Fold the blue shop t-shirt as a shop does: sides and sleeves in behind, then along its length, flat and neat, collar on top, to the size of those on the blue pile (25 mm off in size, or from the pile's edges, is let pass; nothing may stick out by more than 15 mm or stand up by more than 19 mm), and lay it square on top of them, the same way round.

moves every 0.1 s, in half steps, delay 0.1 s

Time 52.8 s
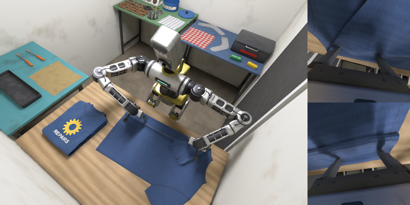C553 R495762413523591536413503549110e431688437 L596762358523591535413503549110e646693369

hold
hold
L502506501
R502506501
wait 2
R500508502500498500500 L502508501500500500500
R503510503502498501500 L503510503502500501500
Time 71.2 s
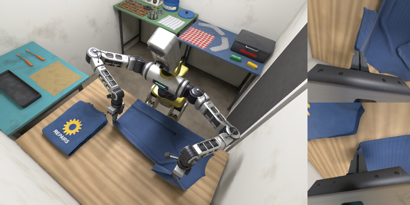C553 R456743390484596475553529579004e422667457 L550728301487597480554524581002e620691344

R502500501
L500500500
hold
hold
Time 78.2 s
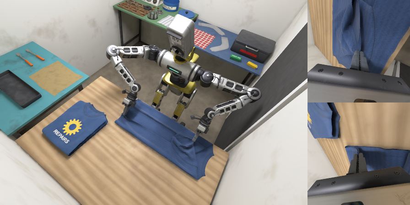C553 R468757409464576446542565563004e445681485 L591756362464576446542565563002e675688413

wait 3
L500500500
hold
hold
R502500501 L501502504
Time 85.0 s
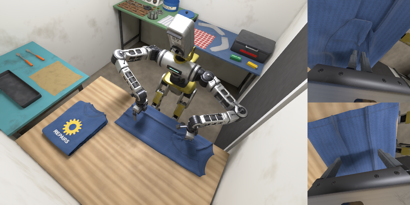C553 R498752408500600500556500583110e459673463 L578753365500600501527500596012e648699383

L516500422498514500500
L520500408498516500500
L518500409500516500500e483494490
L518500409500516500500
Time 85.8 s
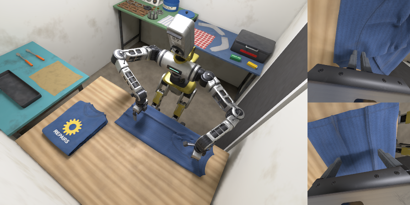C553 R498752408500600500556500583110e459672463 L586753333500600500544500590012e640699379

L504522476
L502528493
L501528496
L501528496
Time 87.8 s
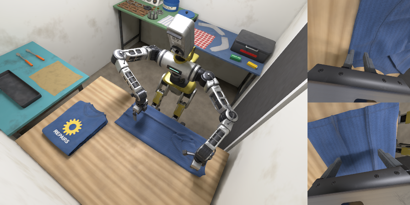C553 R498752408500600500556500583110e459672463 L582753325500600499549501587043e634699377

L482498583502506500517
L482498583502506500500
L482498583502506500517
L480498583502506500500
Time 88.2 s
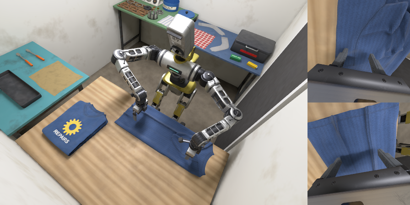C553 R498752408500600500556500583110e459672463 L578752340500600499553501585063e639699379

L482498577502506500500
L489500548
hold
hold
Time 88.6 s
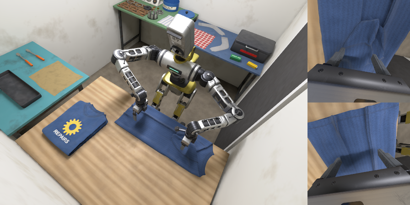C553 R498752408500600500556500583110e459672463 L574752355500600499556500583080e641700380

L500500500500500500500
hold
hold
hold
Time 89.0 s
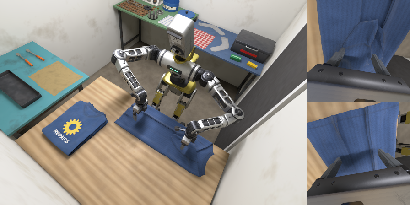C553 R498752408500600500556500583110e459672463 L574752355500600500556500583080e642700380

B501500500
R501500504 L503500503 B502500500
R503500505 L503500505 B503500500
R506500509 L506500509 B505500500
R509500510 L509500510 B507500500
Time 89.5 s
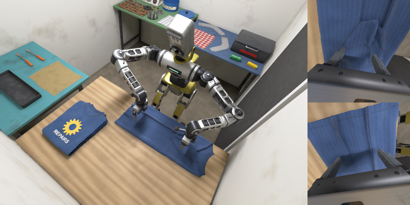C553 R498752408500600500556500583110e458672463 L574752355500600500556500583080e642700380

R509500512 L509500512 B508500500
R510500514 L510500514 B509500500
R513500517 L513500517 B510500500
R513500519 L513500519 B511500500
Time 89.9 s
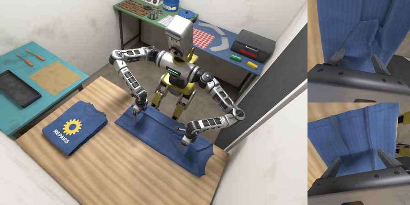C553 R498752408500600500556500583110e456672461 L574752355500600499556500583080e642699378

R516500521 L514500521 B512500500
R516500521 L516500521 B513500500
R516500523 L516502523 B514500500
R516500525 L516500525 B515500500
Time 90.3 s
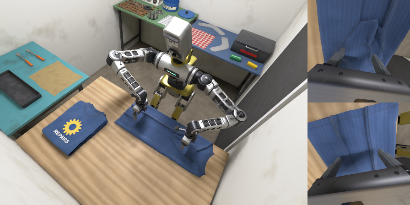C553 R498752408500600500556500583110e452670457 L574752355500600499556500583080e643699376

R519500526 L516500525 B516500500
R519500526e503488503 L519500526 B516500500
R519500526 L519500526 B516500500
R519500528 L521500528 B517500500
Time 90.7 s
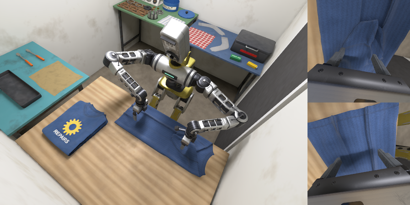C553 R498752408500600500556500583110e449669453 L574752355500600499556501583080e644698373

R519500526 L521500528 B517500500
R519500526 L519500526 B517500500
R521500526 L519500526 B516500501
R519500526 L519500526 B516500501
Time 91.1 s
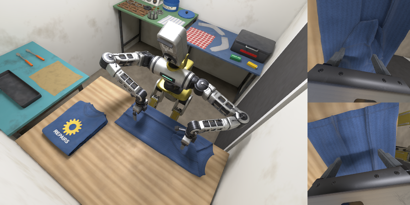C553 R498752408500600500556500583110e445668447 L574752355500600499556500583080e644697371

R519500526 L517500527 B516500500
R516500525 L516500525 B515500500
R516500523 L518500522 B514500500
R516500523 L518500522 B514500500
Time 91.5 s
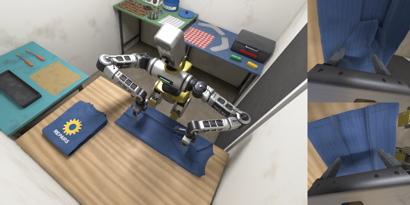C553 R498752408500600500556500583110e442667441 L574752355500600499556500583080e645695369

R516500521 L516500521 B513500500
R513500519 L513500517 B512500500
R513500517 L513500517 B511500500
R512500516e507492496 L510500516 B509500500
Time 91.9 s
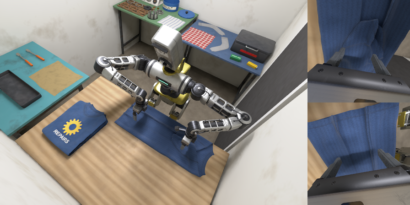C553 R498752408500600500556500583110e439666436 L574752355500600499556500583080e645693368

R510500514e507490496 L510500514 B508500500
R509500512 L509500512 B507500500
R506500509 L506500509 B506500500
R504500507 L504500507 B504500500
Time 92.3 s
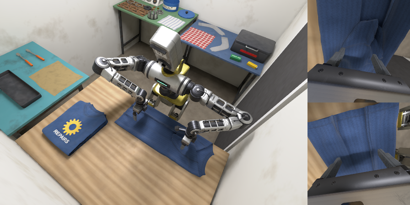C553 R498752408500600500556500583110e438665432 L574752355500600500556500583080e645692368

R503500505 L503500505 B503500500
hold
hold
hold
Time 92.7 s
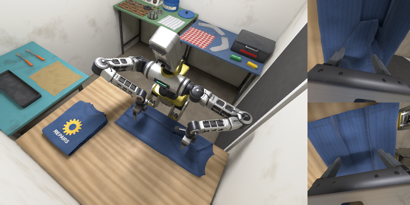C553 R498752408500600500556500583110e438665431 L574752355500600500556500583080e645692367

R502528500 L500528502
R503554497 L501554504
R501548498 L501546504
R500526500 L500524502
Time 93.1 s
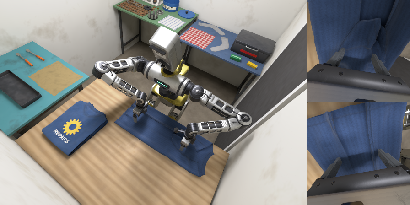C553 R498759407500600500556500583110e438668428 L574759356500600500556500583080e645692367

R500516500 L500514500
R500516500 L500512498
L500508500
hold
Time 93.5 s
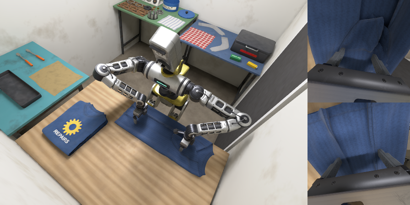C553 R498763407500600500556500583110e439672426 L574762356500600500556500583080e644693366

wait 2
R500502500 L500502500
R500504500 L500504500
hold
R500504500 L500504500
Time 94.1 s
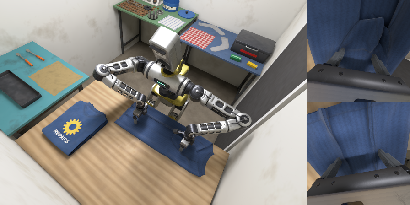C553 R498763407500600500556500583110e439672426 L574762356500600500556500583080e644693366

L500506500
R500504500
R500506500
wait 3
R500504498500504500500 L493504489500504500500
R500504498500508500500 L484504479500508500500
R500506498500510500500 L479504472500510500500
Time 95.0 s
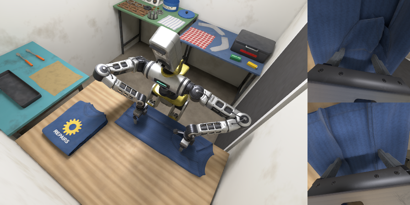C553 R498763407500600500556500583110e439672426 L574763355500600500557500582080e644694366

R500506498500510500500 L478504470500510500500
R498504499500512500500 L476504471500510500500
R497504497500512500500 L474504469500512500500
R499506496500512500500 L471504466500512500500
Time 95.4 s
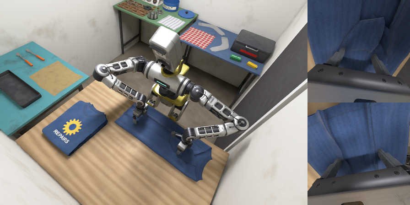C553 R498763407500600500562500578110e439672426 L570763349500600500562500578080e640696361

R499506496500514500500 L470504464500512500500
R500504498500516502500 L468504465498514500500
R500504498500516502500 L467504465498516500500
R501506496500516500500 L464504464500516502500
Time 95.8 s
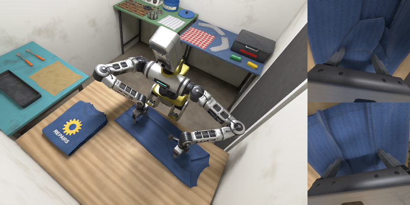C553 R498763407500600500569500572110e439673426 L564763342501600500570500572080e634700356

R501506496500518500500 L462504462500516502500
R501504496500518500500 L460504463500516500500
R501506498500518500500 L456504464500516500500
R501506498500518500500 L454504464498518500500
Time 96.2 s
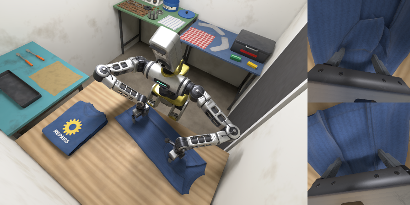C553 R499763406500600500577500564110e439673425 L556763334500600500578500563080e626703351

R503504497500520500500 L454504466498518500500
R503506495500520500500 L452504467500518500500e453504479
R503506497500520500500 L451504467500520500500
R505504497500520500500 L449506469500520500500
